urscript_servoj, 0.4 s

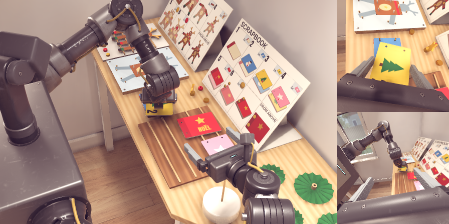R joints 59 42 -25 119 -60 26 -99, 460 -104 320, -3 98 -19, 100 4 3, 110. L joints 111 19 -140 112 -77 -14 65, 531 365 51, 27 56 -79, 91 -41 2, 97. Torso joints 627. Camera 60 -712 1078, 31 66 -68, 91 -42 1
servoj([1.0327, 0.7283, -0.4431, 2.0742, -1.0557, 0.4576, -1.7314]) # right
rq_move(0) # right
servoj([1.9441, 0.3315, -2.4394, 1.9575, -1.3518, -0.2435, 1.1311]) # left
rq_move(30) # left
set_torso([0.627])

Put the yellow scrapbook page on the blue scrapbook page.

servoj([1.9172, 0.2823, -2.4540, 1.7761, -1.3789, -0.0185, 1.2313]) # left
rq_move(35) # left
